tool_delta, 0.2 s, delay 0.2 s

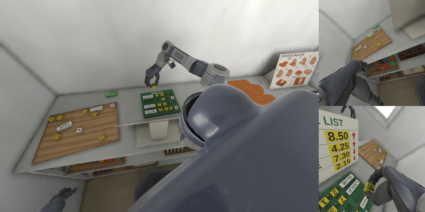R -43 482 559, 0 100 -1, -92 0 -40, 21, tips 15 30 124, 24 65 125, 6 66 125, -10 43 55, -22 42 51. L -326 553 -60, 0 100 0, 46 0 -89, 96, tips 15 12 123, 21 -106 124, 4 -106 125, -13 -107 122, -28 -104 102. Base. Head -47 52. Camera 707, 0 79 61, 100 0 0

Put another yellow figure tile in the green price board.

R477454578501499523485t502520493i498489497m499491497r500499500l501499501 L500500500500500500500 B500500500 E500500
